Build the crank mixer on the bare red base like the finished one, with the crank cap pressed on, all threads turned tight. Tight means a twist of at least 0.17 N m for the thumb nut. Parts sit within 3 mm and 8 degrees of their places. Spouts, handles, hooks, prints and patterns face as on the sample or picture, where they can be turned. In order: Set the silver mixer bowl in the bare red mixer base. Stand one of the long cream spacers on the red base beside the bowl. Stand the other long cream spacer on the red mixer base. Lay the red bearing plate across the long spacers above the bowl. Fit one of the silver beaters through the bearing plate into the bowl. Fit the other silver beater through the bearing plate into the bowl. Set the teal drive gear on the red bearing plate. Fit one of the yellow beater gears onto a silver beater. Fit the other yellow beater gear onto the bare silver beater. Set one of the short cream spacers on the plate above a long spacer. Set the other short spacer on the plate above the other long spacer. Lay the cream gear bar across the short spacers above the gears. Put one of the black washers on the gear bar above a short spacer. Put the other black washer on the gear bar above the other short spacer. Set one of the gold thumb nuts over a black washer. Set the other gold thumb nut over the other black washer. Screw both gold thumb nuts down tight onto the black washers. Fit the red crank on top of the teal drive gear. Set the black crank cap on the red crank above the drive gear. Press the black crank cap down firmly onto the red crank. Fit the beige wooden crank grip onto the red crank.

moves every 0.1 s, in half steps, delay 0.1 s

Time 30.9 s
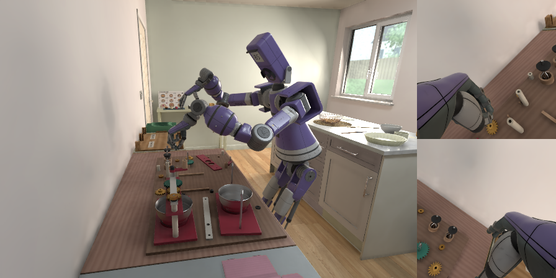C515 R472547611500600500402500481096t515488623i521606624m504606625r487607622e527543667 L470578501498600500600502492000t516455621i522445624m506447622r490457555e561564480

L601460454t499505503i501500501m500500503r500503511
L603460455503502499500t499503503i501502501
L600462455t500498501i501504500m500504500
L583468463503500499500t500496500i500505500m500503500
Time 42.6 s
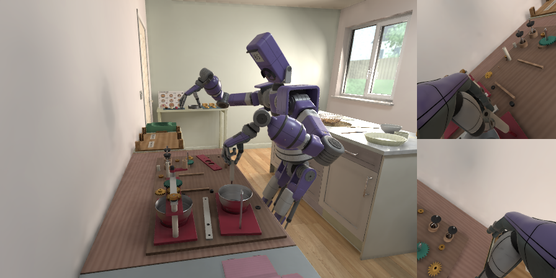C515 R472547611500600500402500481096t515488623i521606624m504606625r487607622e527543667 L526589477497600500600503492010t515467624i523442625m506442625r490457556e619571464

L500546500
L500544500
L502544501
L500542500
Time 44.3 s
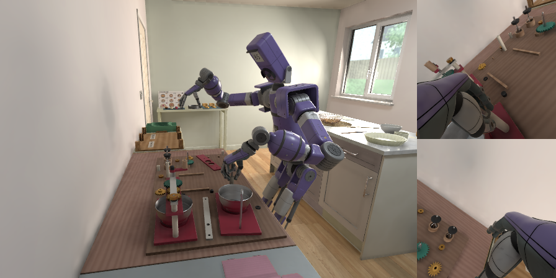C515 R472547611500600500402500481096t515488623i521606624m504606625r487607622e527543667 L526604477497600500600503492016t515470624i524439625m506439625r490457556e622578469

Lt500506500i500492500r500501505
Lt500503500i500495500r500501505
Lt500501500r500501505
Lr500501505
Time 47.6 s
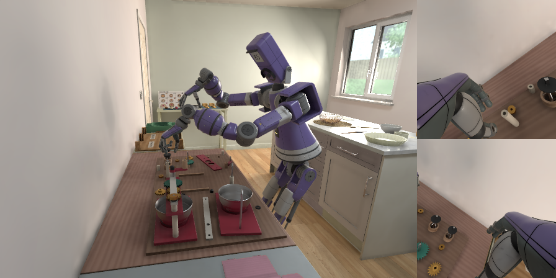C515 R472547611500600500402500481096t515488623i521606624m504606625r487607622e527543667 L449591524501600499599499517029t515475624i524431625m506431625r490460566e542562508

L492532503
L498514499
hold
hold
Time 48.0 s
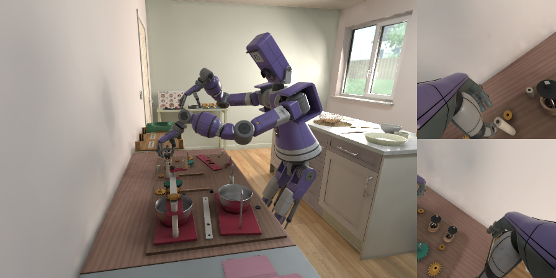C515 R472547611500600500402500481096t515488623i521606624m504606625r487607622e527543667 L447596525500600500598500517029t515475624i524431625m506431625r490460566e542564509

L502522501
L502540501
L502546501500498500500
L500536500
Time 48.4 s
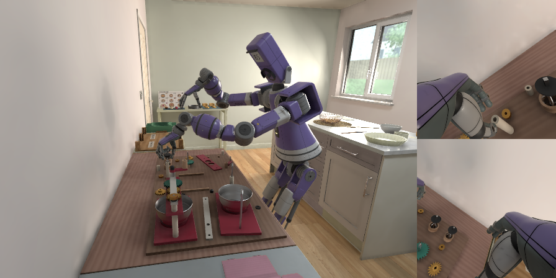C515 R472547611500600500402500481096t515488623i521606624m504606625r487607622e527543667 L447600525500600500598500517029t515475624i524431625m506431625r490460566e543566509

L500532500
L500528500
L500516500
hold
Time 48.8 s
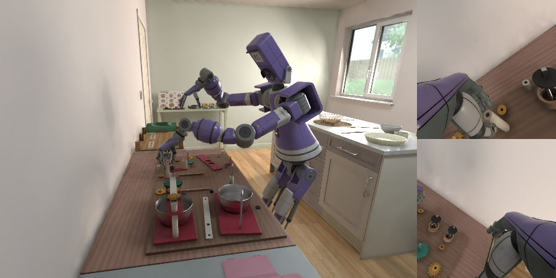C515 R472547611500600500402500481096t515488623i521606624m504606625r487607622e527543667 L447608525500600500598500518029t515475624i524431625m506431625r490460566e544568511

L500500500
Lt500495500i500505500m500505500
hold
Lt500495500i500505500m500505500
Lt500496500i500505500m500505500
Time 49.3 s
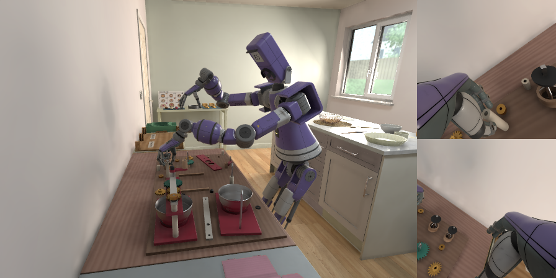C515 R472547611500600500402500481096t515488623i521606624m504606625r487607622e527543667 L447608525500600500598500518021t515471624i524436625m506435626r490460566e544568511

Lt500496500i500505500m500505500
Lt500496500i500505500m500506500
Lt500498500i500506500m500506500
Lt500497499i500502499m500502499
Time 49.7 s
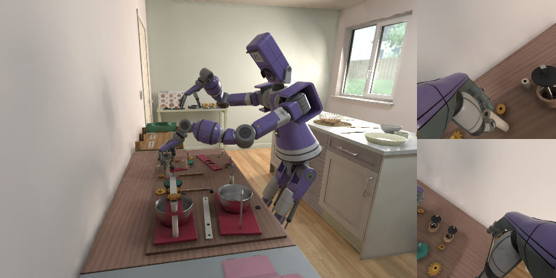C515 R472547611500600500402500481096t515488623i521606624m504606625r487607622e527543667 L447608525500600500598500518013t515468625i524441626m506441626r490460566e544568511

Lt501490497i499503498m500503497r500500498
Lt502483494i498505497m500505496r500500497
Lt502482494i498508497m500507496r500500497
Lr500500497
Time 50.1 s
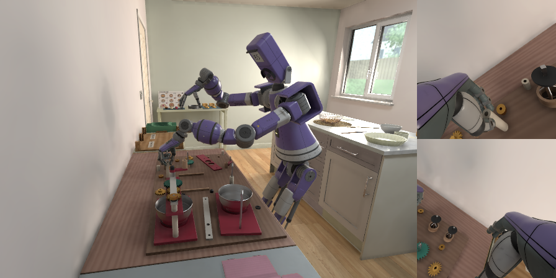C515 R472547611500600500402500481096t515488623i521606624m504606625r487607622e527543667 L447608525500600500598500518010t515466624i524441625m506441625r490459564e544568511

Lt501485495m500508497r500500497
Lr500500497
Lr500500497
L500488500
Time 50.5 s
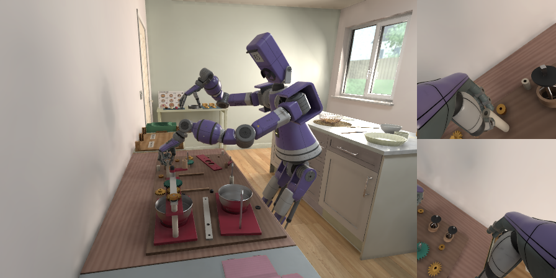C515 R472547611500600500402500481096t515488623i521606624m504606625r487607622e527543667 L447608525500600500598500518010t515466624i524442625m506441625r490459560e544568511

L500468500t502485495r500499497
L507446490500502500500
L521438470
L539440448500504500500r500499499e524496438
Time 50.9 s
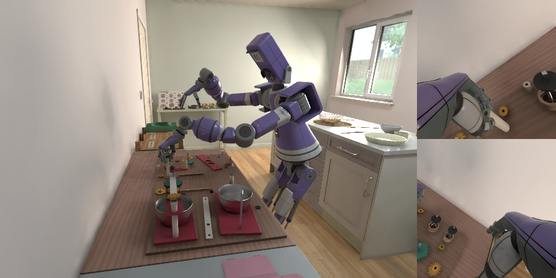C515 R472547611500600500402500481096t515488623i521606624m504606625r487607622e527543667 L448601524500600500598500517010t515466624i524442625m506441625r490459557e544567507

L552456430502506501500
L563464417500506500500
L566470416501506498500
L567468415501506498500
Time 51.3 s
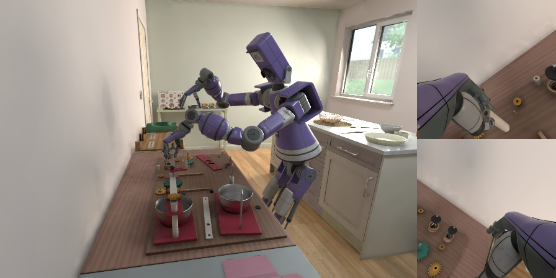C515 R472547611500600500402500481096t515488623i521606624m504606625r487607622e527543667 L459591510499600500599501514010t515466624i524442625m506441625r490458556e554568492

L565468414500506500500
L565468414500506500500
L566466412500506500500
L565468414501506498500
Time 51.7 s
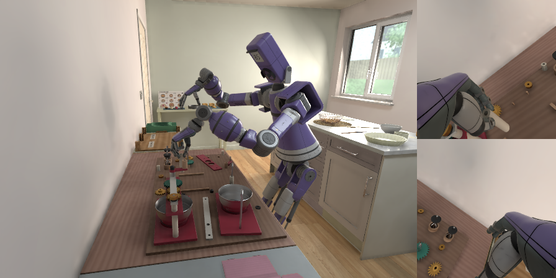C515 R472547611500600500402500481096t515488623i521606624m504606625r487607622e527543667 L471585494498600500599502510010t515466624i524442625m506441625r490458556e563568481

L565468414501506498500
L564468415502506501500
L565466414502506501500
L566468416500506500500e565470454
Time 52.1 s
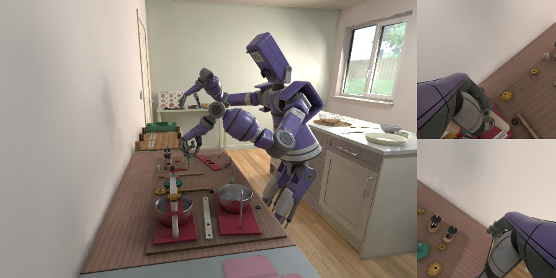C515 R472547611500600500402500481096t515488623i521606624m504606625r487607622e527543667 L486578475498600501600502506010t515466624i524442625m506441625r490458556e578564468

L565466414500506500500
L565466414500506500500
L564468415500506500500
L564468415500506500500
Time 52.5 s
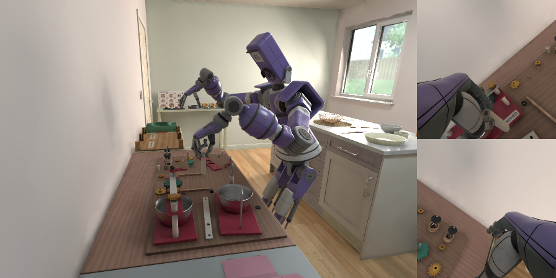C515 R472547611500600500402500481096t515488623i521606624m504606625r487607622e527543667 L500571458497600501600503501010t515466624i524442625m506441625r490458556e591558460

L564468415500506500500
L566468416500506500500
L566466416500506500500
L564468415500506500500
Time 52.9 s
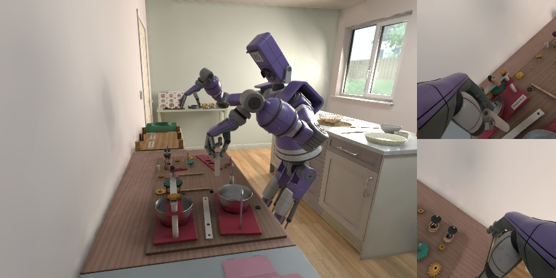C515 R472547611500600500402500481096t515488623i521606624m504606625r487607622e527543667 L513564440497600501600503497010t515466624i524442625m506441625r490458556e601551456

L563468417500506500500
L561478421500506500500
L551498432500504500500
L537520451
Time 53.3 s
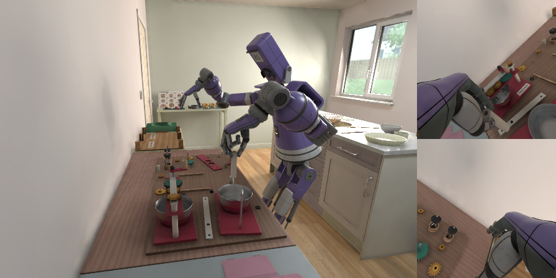C515 R472547611500600500402500481096t515488623i521606624m504606625r487607622e527543667 L524559426496600501600504493010t515466624i524442625m506441625r490458556e604547455

L519536476
L505536494
L500520500
hold
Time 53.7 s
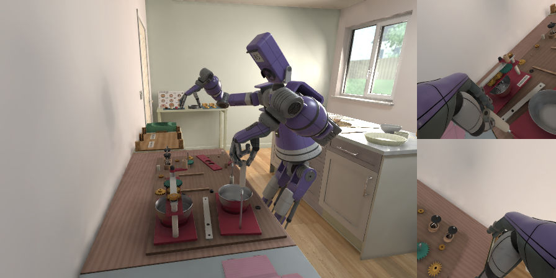C515 R472547611500600500402500481096t515488623i521606624m504606625r487607622e527543667 L529565419497600501600504492010t515466624i524442625m506441625r490458556e608547455

hold
L499502502498502499500
L499502502497502501500
L500504500497500501500
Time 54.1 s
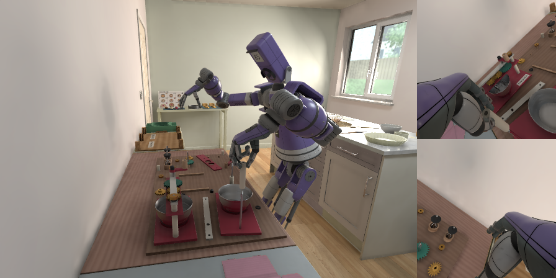C515 R472547611500600500402500481096t515488623i521606624m504606625r487607622e527543667 L529566419496600500600504491010t515466624i524442625m506441625r490458556e608547455

L500506500
L500510500
L500510500
L500506500
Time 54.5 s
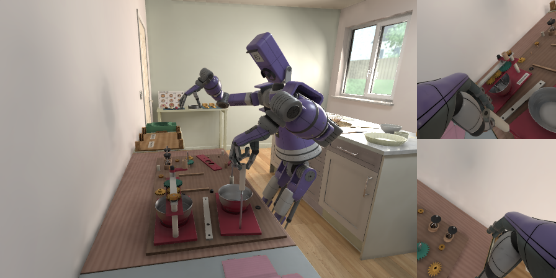C515 R472547611500600500402500481096t515488623i521606624m504606625r487607622e527543667 L529567419496600499600504492010t515466624i524442625m506441625r490458556e609548455

hold
L500502500
hold
hold
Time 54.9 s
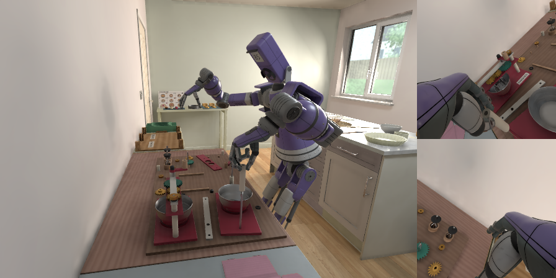C515 R472547611500600500402500481096t515488623i521606624m504606625r487607622e527543667 L529568419496600500600504492010t515466624i524442625m506441625r490458556e609548455

L500508500
L501518498499502502500
L500520500t503485495m499508496r500499500
L500514500
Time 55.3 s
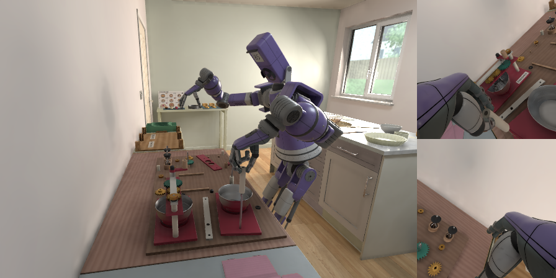C515 R472547611500600500402500481096t515488623i521606624m504606625r487607622e527543667 L529571419495600499599504491010t515466624i524441625m506442625r490457556e609550456

L500508500
hold
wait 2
L498502499
L496502498
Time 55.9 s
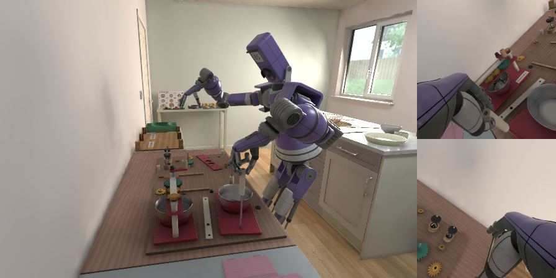C515 R472547611500600500402500481096t515488623i521606624m504606625r487607622e527543667 L529571419495600499599505491009t516466624i524441625m506442625r490457556e609550456

L495502496
L495502491
L500500491
L507498495
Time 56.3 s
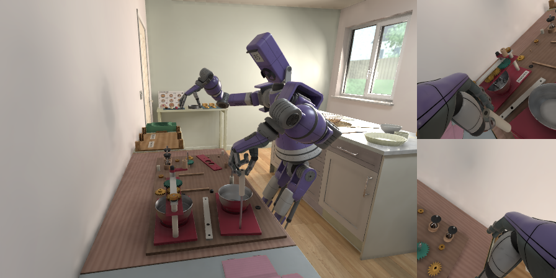C515 R472547611500600500402500481096t515488623i521606624m504606625r487607622e527543667 L529572418496600499599504491009t516466624i524441625m506442625r490457556e608550456

L511498501
L511498505
L507500508t501485495i498509497m500506498
L505500509
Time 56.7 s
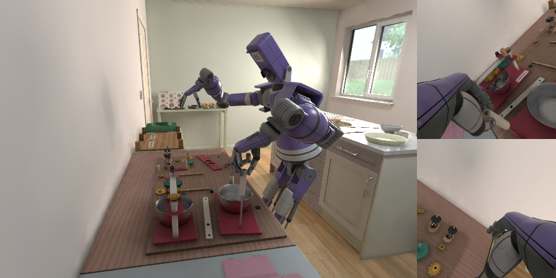C515 R472547611500600500402500481096t515488623i521606624m504606625r487607622e527543667 L530571418495600499599505491009t516466624i524441625m505443625r490457556e610550456

L499500511
L496500509
L492500507
L491500505
